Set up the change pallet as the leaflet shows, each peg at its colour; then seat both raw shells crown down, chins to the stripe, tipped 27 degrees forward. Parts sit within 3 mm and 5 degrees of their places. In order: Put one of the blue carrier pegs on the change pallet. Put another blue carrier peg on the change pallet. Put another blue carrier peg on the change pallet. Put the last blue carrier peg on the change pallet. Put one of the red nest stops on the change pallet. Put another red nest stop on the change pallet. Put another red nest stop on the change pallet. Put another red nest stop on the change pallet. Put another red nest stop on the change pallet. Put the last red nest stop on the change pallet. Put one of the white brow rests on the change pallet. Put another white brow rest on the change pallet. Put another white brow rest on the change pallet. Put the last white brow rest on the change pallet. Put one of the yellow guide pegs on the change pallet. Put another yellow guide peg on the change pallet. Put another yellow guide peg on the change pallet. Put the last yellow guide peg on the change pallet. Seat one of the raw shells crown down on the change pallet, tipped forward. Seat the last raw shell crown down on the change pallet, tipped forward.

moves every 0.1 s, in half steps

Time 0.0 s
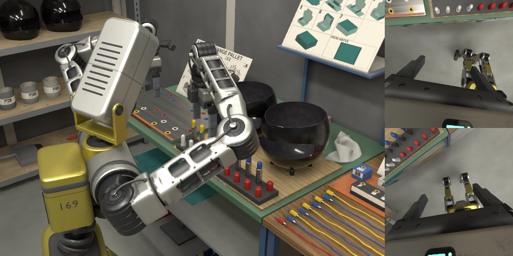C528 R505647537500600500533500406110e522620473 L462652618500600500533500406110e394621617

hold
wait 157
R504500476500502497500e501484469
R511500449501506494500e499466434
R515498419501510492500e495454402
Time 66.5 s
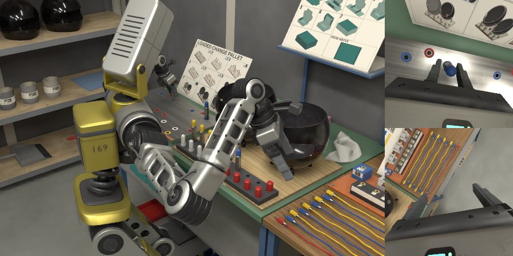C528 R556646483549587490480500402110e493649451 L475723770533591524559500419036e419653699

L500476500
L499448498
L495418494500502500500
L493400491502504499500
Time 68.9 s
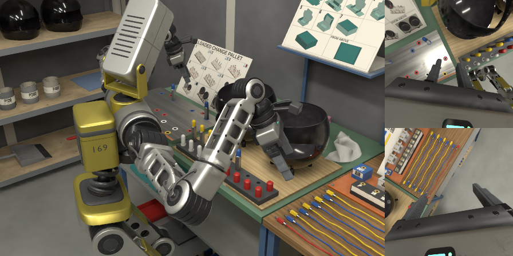C528 R556646483549587490480500402110e493649451 L495669679535594504495506400036e412649697

L553524400497518510500e573448509
L553524402497518510500
L553528402499516511500
L554530404500516513500
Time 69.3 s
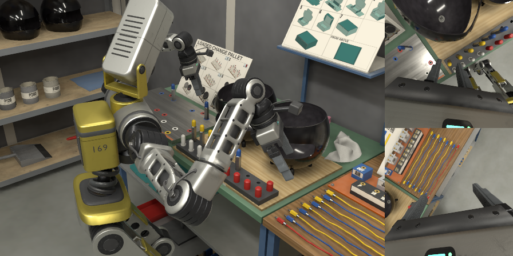C528 R556646483549587490480500402110e493649451 L506674658528596500482505402036e430639698

L554532404500516513500
L553534405500516513500
L554536407500514513500e613472462
L554540410500514516500e611474451
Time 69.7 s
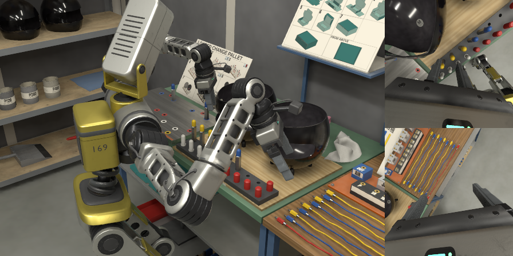C528 R556646483549587490480500402110e493649451 L518682638517598498471503404036e454631692

L552544411500514516500
L551548412502514516500
L545556419502512516500
L539562426502510516500
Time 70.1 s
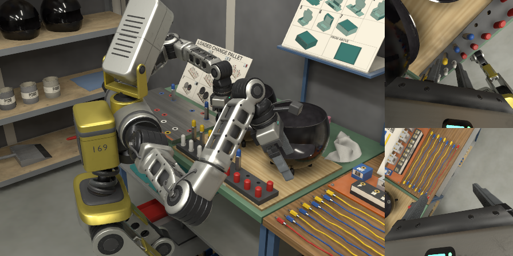C528 R556646483549587490480500402110e493649451 L528693620505600499462501407036e477631678

L527560451501508512500
L513552475502504506500
L504530492501502502500e513506487
L502510499e503496495
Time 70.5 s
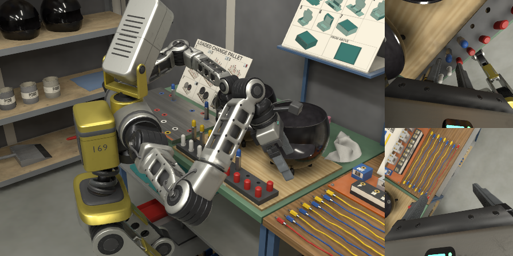C528 R556646483549587490480500402110e493649451 L530702615500600500459500409036e486635671

Le498498501
hold
hold
hold
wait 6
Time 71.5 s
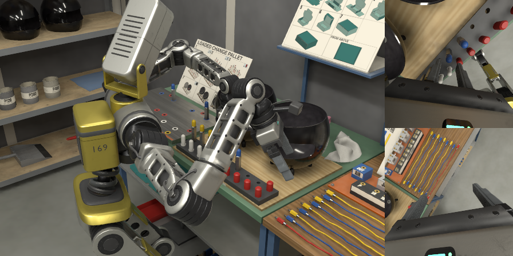C528 R556646483549587490480500402110e493649451 L530701615500600500459500409036e486635671

L502528499
L503556500
L501574502
L501574502
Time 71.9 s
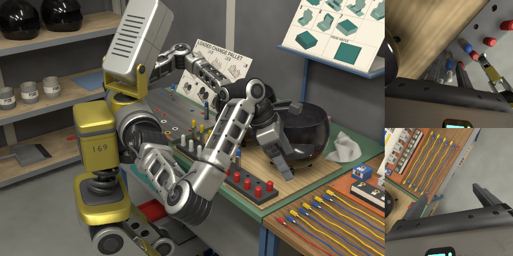C528 R556646483549587490480500402110e493649451 L531711615500600500459500409036e488640671

L500558500
L500536500e505512496
L500516500
L500504500
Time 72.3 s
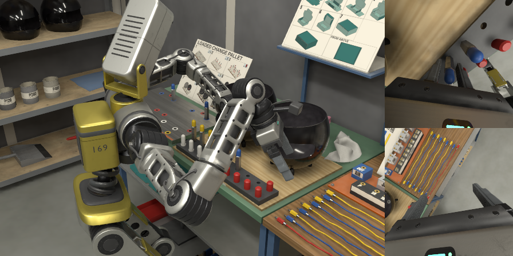C528 R556646483549587490480500402110e493649451 L531720615500600500459500409036e489644670

hold
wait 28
L500500500500500500464
hold
hold
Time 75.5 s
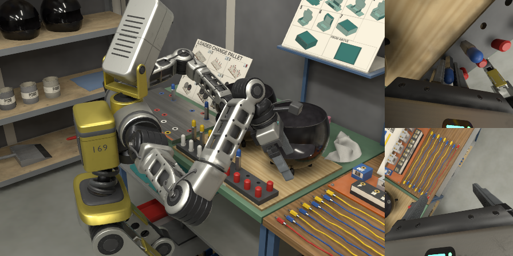C528 R556646483549587490480500402110e493649451 L531720615500600500459500409018e489644670

hold
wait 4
L500474500
L500444500
L497418502
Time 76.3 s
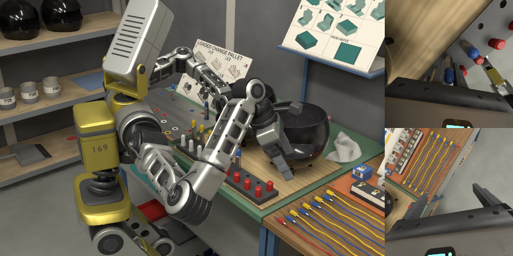C528 R556646483549587490480500402110e493649451 L531715615500600500459500409019e488641671

L493406508
L485398517e470446516
L475400530
L465412550500498500500
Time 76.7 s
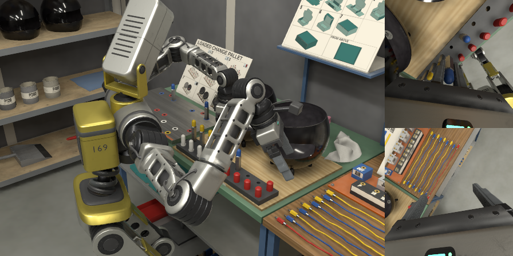C528 R556646483549587490480500402110e493649451 L528694619501600500459500409019e482631674

L457430569
L454448584
L453466593e420498553
L455480599501498502500
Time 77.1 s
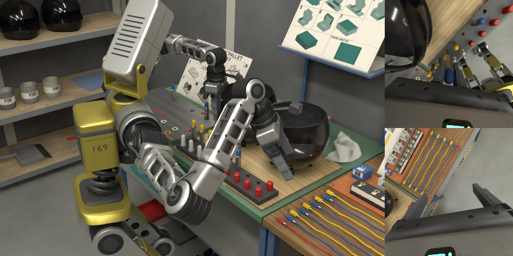C528 R556646483549587490480500402110e493649451 L518682636501600500460500408019e466629686

L458492602
L462502604
L463506605
L466512606
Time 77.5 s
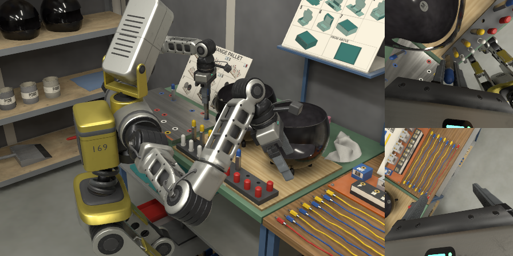C528 R556646483549587490480500402110e493649451 L511681655500600500461500408019e448634695

L469516606e431526519
L471522606e437526514
L473522605e446526509
L476526605e454522506
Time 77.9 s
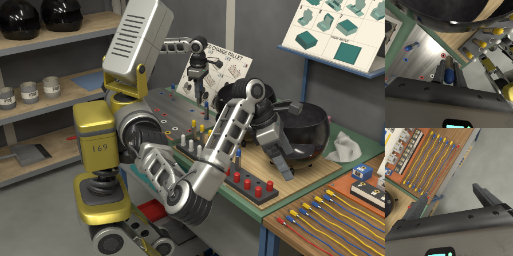C528 R556646483549587490480500402110e493649451 L504685680500600500461500408019e434641698

L479528606
L482532603
L482536603
L485538604
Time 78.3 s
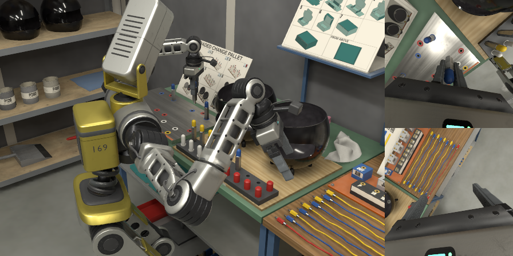C528 R556646483549587490480500402110e493649451 L499692703500600500461500408019e428645699

L488542601500502500500
L491546599
L494550596
L498558591
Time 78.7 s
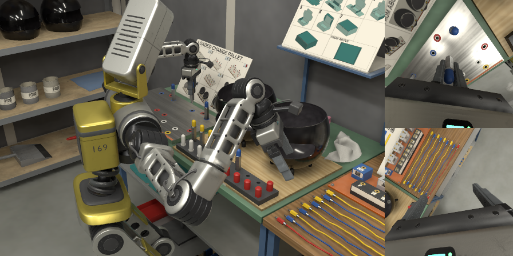C528 R556646483549587490480500402110e493649451 L497702724500600499460499408019e430647699

L501564583
L503558559503502500500e533506497
L505548532
L504526512
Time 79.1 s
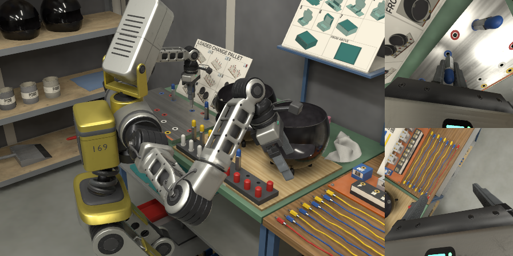C528 R556646483549587490480500402110e493649451 L497714737499600500459499409019e437649699

hold
hold
hold
hold
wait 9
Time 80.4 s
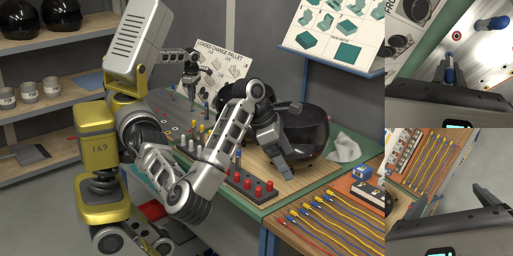C528 R556646483549587490480500402110e493649451 L497715738500600500459500409019e437650699

L500508500
L502516499
L502520499
L500520500
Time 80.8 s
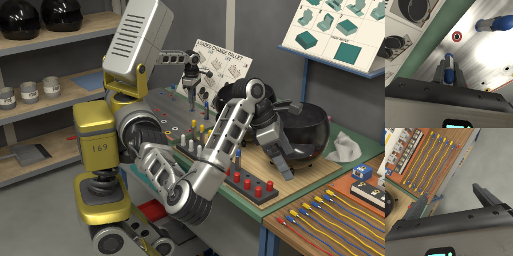C528 R556646483549587490480500402110e493649451 L497719737499600500459500409019e438651699

L500524500
L502526499
L500518500
hold
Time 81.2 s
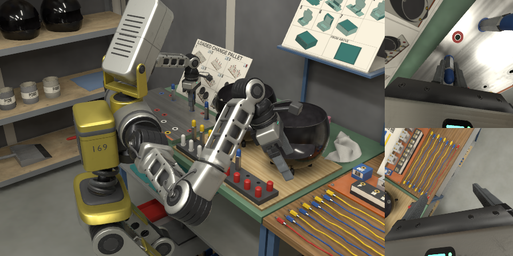C528 R556646483549587490480500402110e493649451 L497722737500600500459500409019e438652699

hold
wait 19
L500506500500500500517
hold
hold
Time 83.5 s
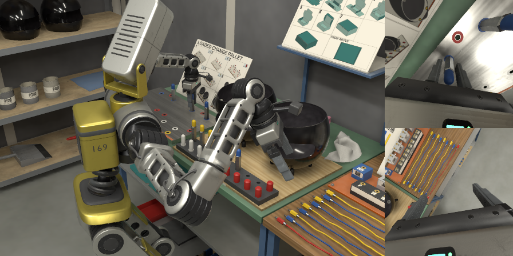C528 R556646483549587490480500402110e493649451 L497723737500600500459500409036e438652699

hold
hold
hold
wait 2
L500476500
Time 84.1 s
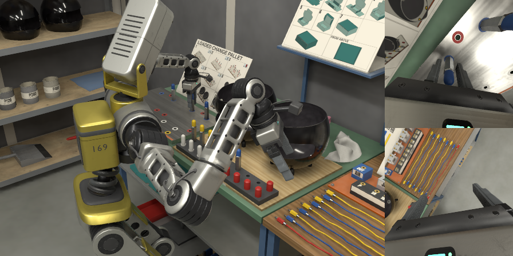C528 R556646483549587490480500402110e493649451 L497723737499600500459500409036e438652699

L502448499
L503420498500498497500
L505404496
L508394494500496497500e496466498
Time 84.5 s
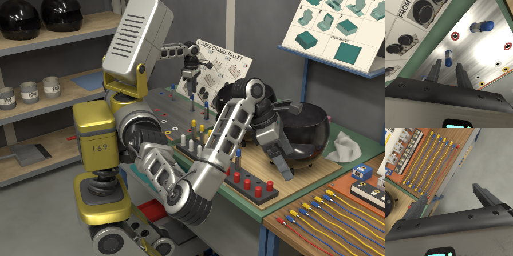C528 R556646483549587490480500402110e493649451 L498705737501600500460501408036e436648699

L515392490500494497500e508462497
L518392484499492496500
L521394478501492494500
L525400467501488492500
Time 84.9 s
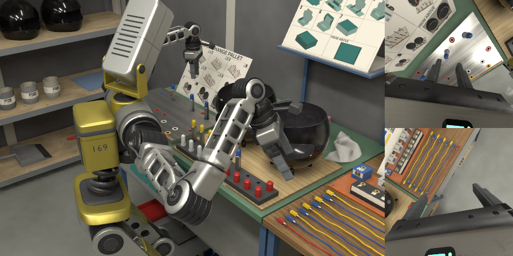C528 R556646483549587490480500402110e493649451 L502682733505600501466503406036e437641698

L533406454500486490500
L536416442500482490500
L541428430501480489500e501470492
L541444417502480486500e496478495
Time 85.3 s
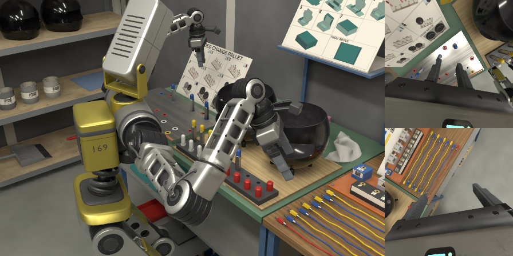C528 R556646483549587490480500402110e493649451 L510665719513599503479506402036e438635697

L540460408500478484500e496488498
L539476404500478484500e499492498
L538486399500478484500
L535494396500478484500
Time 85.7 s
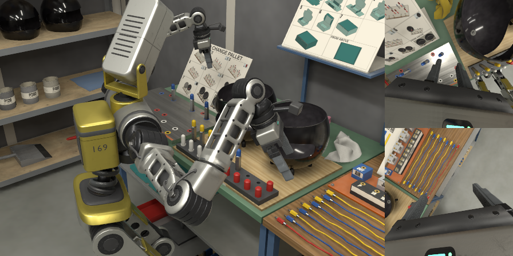C528 R556646483549587490480500402110e493649451 L518660698524597508496509400036e437633697

L533502396500478484500
L530510395500480487500
L530516395500482487500e524482491
L527520395500482487500
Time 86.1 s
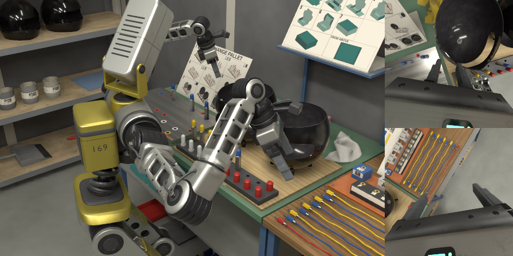C528 R556646483549587490480500402110e493649451 L524662676532594513512510401036e441631695

L525522396500480487500
L525526399500480487500
L525530399500482487500
L522532399500482487500e562476469
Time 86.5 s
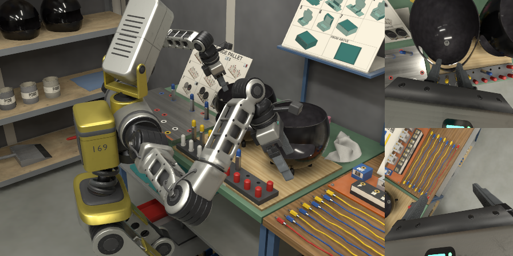C528 R556646483549587490480500402110e493649451 L529667657538591518525509404036e452627691

L522536399500482487500e569474461
L522538402500482487500e575476454
L520542403500482487500e581482444
L520544406500482487500e582488436
